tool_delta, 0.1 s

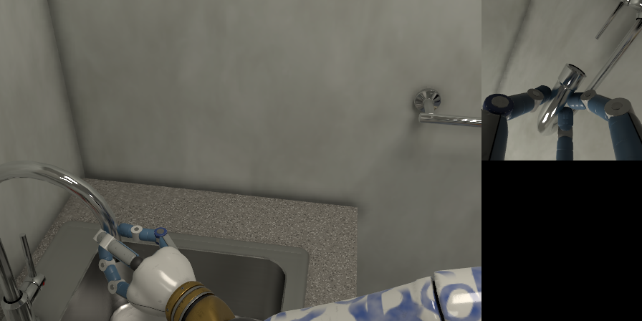R -179 539 555, -71 0 70, -70 -1 -71, 18, tips 0 -22 147, 10 10 144, -9 11 143. Camera 1696, 0 59 81, 100 1 0

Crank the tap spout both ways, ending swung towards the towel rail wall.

R500497504497500500484t500517492i491491493m508490494
